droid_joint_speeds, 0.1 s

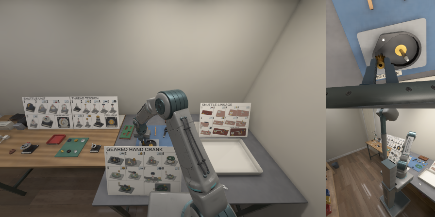R joints -24 45 15 100 -18 37 56, 493 307 80, 1 0 -100, -11 -99 -1, 15. Torso joints 614. Base. Camera 10 152 788, 78 1 -62, 2 -100 0

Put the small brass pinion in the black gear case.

[0.01, 0.03, 0.00, -0.05, 0.00, 0.02, -0.02, 1.00, 0.000, 0.000, 0.000, 0.00]
